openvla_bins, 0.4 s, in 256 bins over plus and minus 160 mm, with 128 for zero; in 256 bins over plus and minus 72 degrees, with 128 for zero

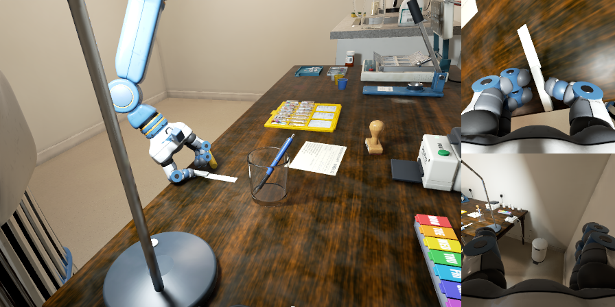R -721 30 -62, 100 3 -9, -9 44 -89, 115, tips 0 -72 116, 15 70 117, -15 70 117. L -83 32 682, 65 71 28, -58 70 -42, 16, tips 0 20 107, 15 -19 110, -15 -20 110. Camera 354, -8 -88 -46

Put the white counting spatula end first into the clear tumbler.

128 128 128 128 128 128 255 128 128 128 128 128 128 128 128 128 128 131 129 128 128 128 6 128 124 128 128 133 129 128 134 129
